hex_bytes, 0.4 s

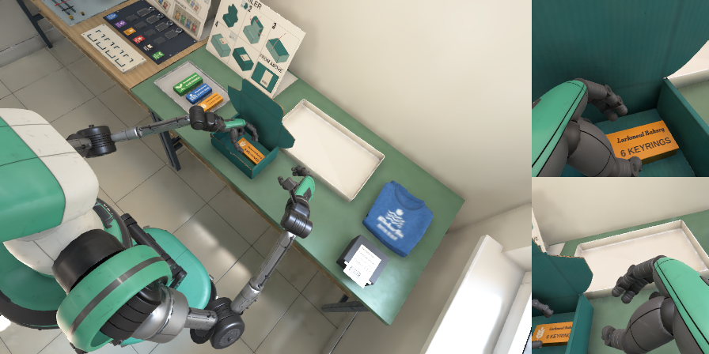R 159 788 393, -40 63 66, 86 1 51, 37, tips 15 21 125, 23 73 125, 6 73 125, -10 40 66, -22 39 60. L 33 914 582, 49 79 -37, -67 8 -74, 54, tips 15 -12 124, 24 -80 125, 6 -81 125, -10 -40 59, -22 -40 53. Base. Camera 974, 10 89 44, 99 -11 0

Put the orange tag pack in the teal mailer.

8008008008008008009C4800800800800800800800800800800800800800800800655828425A427B852070E7FF7F480080080080080D8088008017FE82780A80E82B800800800
